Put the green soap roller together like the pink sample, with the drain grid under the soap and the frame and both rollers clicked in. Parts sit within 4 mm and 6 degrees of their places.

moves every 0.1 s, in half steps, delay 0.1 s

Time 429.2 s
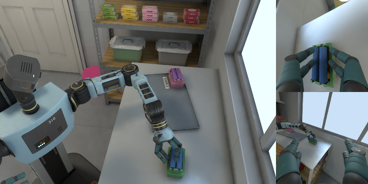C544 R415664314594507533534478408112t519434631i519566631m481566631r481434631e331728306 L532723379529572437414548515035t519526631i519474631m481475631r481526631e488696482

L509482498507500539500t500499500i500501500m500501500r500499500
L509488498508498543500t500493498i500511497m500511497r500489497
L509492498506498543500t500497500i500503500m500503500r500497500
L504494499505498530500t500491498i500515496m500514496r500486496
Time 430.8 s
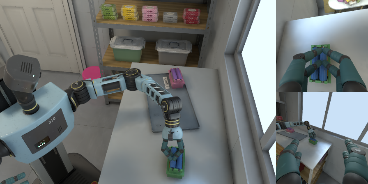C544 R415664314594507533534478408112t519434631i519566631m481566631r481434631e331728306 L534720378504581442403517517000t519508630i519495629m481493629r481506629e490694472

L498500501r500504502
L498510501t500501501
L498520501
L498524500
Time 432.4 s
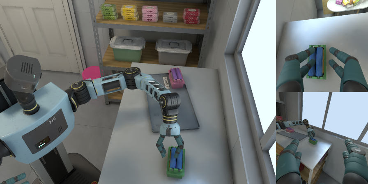C544 R415664314594507533534478408112t519434631i519566631m481566631r481434631e331728306 L527712383500580440402512516055t519537632i519465632m481463631r481537631e489693477

L408428567493502519500r500511500
L416438563493502519500
L433448551496502517500
L449458537
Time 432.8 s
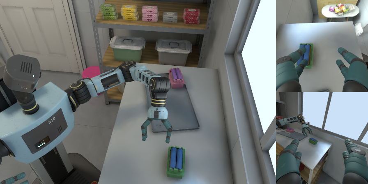C544 R415664314594507533534478408112t519434631i519566631m481566631r481434631e331728306 L513701393492577437401503516080t519548631i519452631m481452631r481548631e485692488

L470474521498502508500
hold
L495496505500500502500
hold
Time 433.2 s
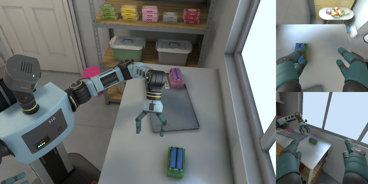C544 R415664314594507533534478408112t519434631i519566631m481566631r481434631e331728306 L509698395489577437401500517080t519548631i519452631m481451631r481548631e484692490

hold
hold
hold
hold
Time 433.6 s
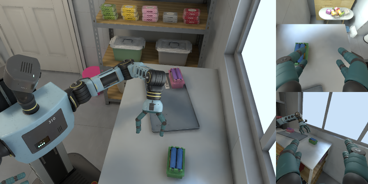C544 R415664314594507533534478408112t519434631i519566631m481566631r481434631e331728306 L509698395489577437401500517080t519548631i519452631m481451631r481548631e484692490

hold
hold
hold
hold
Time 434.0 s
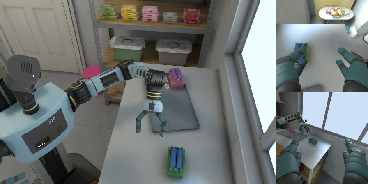C544 R415664314594507533534478408112t519434631i519566631m481566631r481434631e331728306 L509698395489577437401500517080t519548631i519452631m481451631r481548631e484692490

done
